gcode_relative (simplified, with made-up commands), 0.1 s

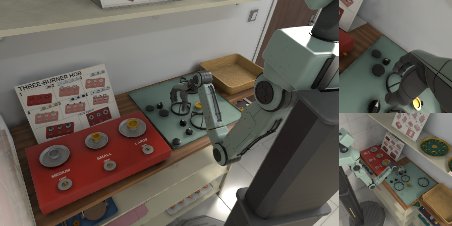R 573 121 107, 0 0 -100, 95 31 0, 67, tips 19 13 148, 31 98 150, 8 99 150, -13 48 80. Base. Camera -385 467 909, 72 -23 -65, -22 -97 9

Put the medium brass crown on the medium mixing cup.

G91 G1 X10.0 Y-21.1 Z-2.7 A0.3 B-0.1 C-0.9 S67.0
